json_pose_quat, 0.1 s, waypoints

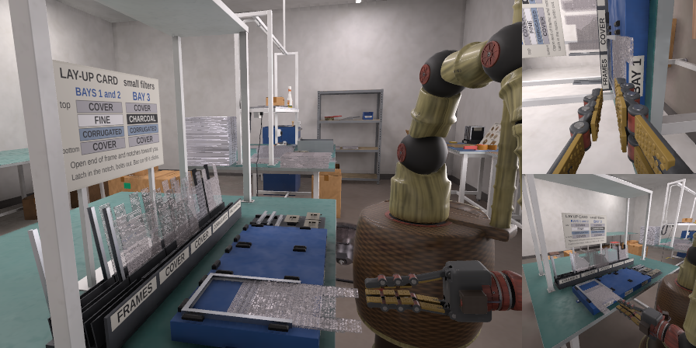R 476 147 831, 62 -78 -10, -6 8 -99, 16. Base. Camera 1003 461 1152, -63 -76 -17, -77 64 -2
{"arm": {"position": [0.476, 0.147, 0.831], "rotation": [0.220, -0.244, 0.701, -0.633], "gripper": 0.016}, "base": [0.000, 0.000, 0.000]}

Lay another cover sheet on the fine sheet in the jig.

{"arm": {"position": [0.490, 0.124, 0.882], "rotation": [0.201, -0.254, 0.734, -0.597], "gripper": 0.019}}
